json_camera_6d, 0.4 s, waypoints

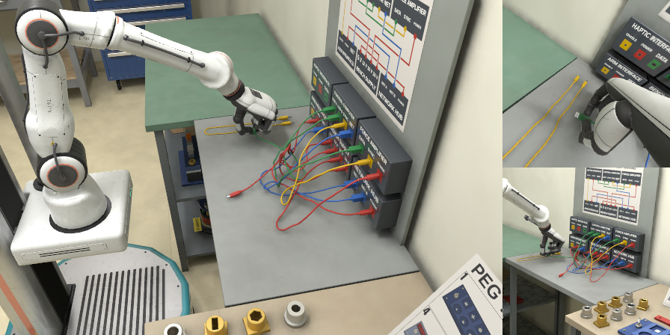R 9 -108 1350, -7 71 70, 96 -15 25, 0, tips 22 51 155, 27 79 156, 9 64 88, -15 62 78, -32 60 71. Base. Camera 775, -3 -78 -62
{"arm": {"position": [0.009, -0.108, 1.350], "rotation": [-0.285, -0.687, 0.669, 0.956, -0.150, 0.253], "gripper": 0.000, "thumb": [0.022, 0.051, 0.155], "index": [0.027, 0.079, 0.156], "middle": [0.009, 0.064, 0.088], "ring": [-0.015, 0.062, 0.078], "little": [-0.032, 0.060, 0.071]}, "base": [0.000, 0.000, 0.000]}

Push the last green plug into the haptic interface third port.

{"arm": {"position": [-0.024, -0.098, 1.353], "rotation": [-0.333, -0.707, 0.625, 0.929, -0.131, 0.346], "gripper": 0.000, "thumb": [0.026, 0.073, 0.140], "index": [0.029, 0.064, 0.148], "middle": [0.009, 0.064, 0.089], "ring": [-0.015, 0.061, 0.078], "little": [-0.031, 0.060, 0.072]}, "base": [0.000, 0.000, 0.000]}
